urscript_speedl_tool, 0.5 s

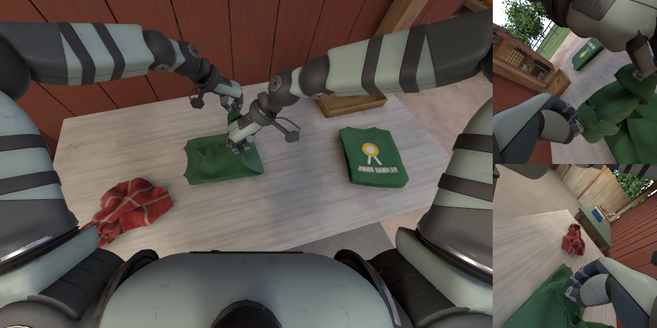R -10 438 277, 0 100 -1, -98 0 -22, 0, tips 13 35 104, 17 48 106, 3 47 105, -11 42 102. L -41 432 414, -1 100 0, -96 0 -29, 0, tips 13 -37 103, 17 -50 105, 3 -45 103, -10 -43 102. Base. Head 0 62. Camera 1412, 0 88 47, 100 0 0

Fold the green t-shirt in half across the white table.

speedl(in_tool([-0.001, -0.006, 0.001, 0.00, 0.00, 0.00]), a=5) # right
rq_move(255) # right
set_thumb([0.000, 0.000, 0.000]) # right
set_index([0.000, 0.000, 0.000]) # right
set_middle([0.000, 0.000, 0.000]) # right
set_ring([0.000, 0.000, 0.000]) # right
speedl(in_tool([-0.001, -0.006, 0.001, 0.00, 0.00, 0.00]), a=5) # left
rq_move(255) # left
set_thumb([0.000, 0.000, 0.000]) # left
set_index([0.000, 0.000, 0.000]) # left
set_middle([0.000, 0.000, 0.000]) # left
set_ring([0.000, 0.000, 0.000]) # left
set_base([-0.021, 0.070, 0.001])
set_head([0.00, 0.00])
